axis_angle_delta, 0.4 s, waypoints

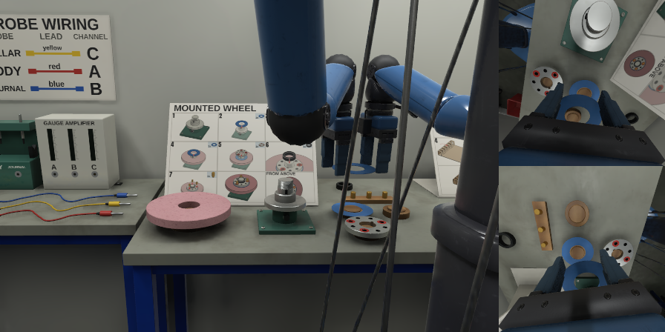R 444 -142 139, 0 2 -100, -100 -2 0, 66. L 441 -36 140, 0 -2 -100, 100 2 0, 66. Base. Camera -420 346 379, 95 -19 -25, -20 -98 1

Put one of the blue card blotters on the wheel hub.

right position: 0.5 16.8 -0.2; rotation: 0.10 0.02 0.99 8.9; gripper: 6.5
left position: -0.9 15.9 -0.2; rotation: -0.06 0.03 1.00 8.1; gripper: 6.6
base: 0.0 0.0 0.0
